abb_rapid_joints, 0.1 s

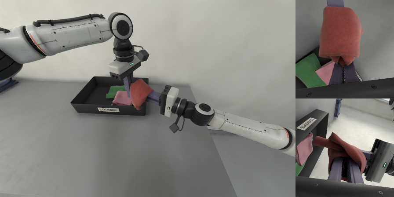R joints 62 41 -80 115 161 5 169, 479 86 246, 39 92 0, -12 5 99, 12. L joints 105 28 -92 87 103 -95 -54, 494 121 214, 0 0 -100, -92 39 -1, 3. Torso joints 340. Base. Head 6 43. Camera 152 8 514, 73 7 -68, 10 -100 0
T_ROB_R: MoveAbsJ [62.1,41.4,-80.4,115.3,161.3,4.9,168.5], vmax, fine, tool0;
T_ROB_R: g_MoveTo 11.8;
T_ROB_L: MoveAbsJ [105.5,27.8,-92.4,86.5,103.3,-95.2,-53.9], vmax, fine, tool0;
T_ROB_L: g_MoveTo 3.1;
Set_torso [339.6];
Set_base [0.0,0.0,0.0];
Set_head [5.7,43.0];

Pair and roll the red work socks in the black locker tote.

T_ROB_R: g_MoveTo 12.2;
T_ROB_L: MoveAbsJ [105.4,28.2,-92.4,86.3,103.2,-95.4,-54.4], vmax, fine, tool0;
T_ROB_L: g_MoveTo 1.8;
Set_head [5.8,42.9];
